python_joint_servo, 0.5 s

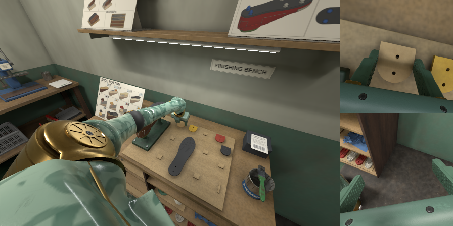R joints -44 49 28 106 125 -52 98, 310 -425 66, 60 53 -61, 77 -60 24, 110. L joints 47 45 -36 55 69 -73 -139, 576 524 36, 33 14 -93, 38 -92 0, 56. Torso joints 365. Base. Head 52 37. Camera 110 68 615, 49 62 -61, 78 -62 0
right.servo_j([-0.776, 0.848, 0.489, 1.852, 2.179, -0.915, 1.709])
right.gripper.move(0.110)
left.servo_j([0.814, 0.791, -0.636, 0.957, 1.199, -1.280, -2.420])
left.gripper.move(0.056)
torso.move(0.365)
base.move(0.000, 0.000, 0.000)
head.move(0.900, 0.653)

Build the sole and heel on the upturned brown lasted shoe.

right.servo_j([-0.777, 0.847, 0.489, 1.852, 2.180, -0.915, 1.708])
left.servo_j([0.756, 0.918, -0.610, 1.222, 1.283, -1.428, -2.250])
left.gripper.move(0.043)
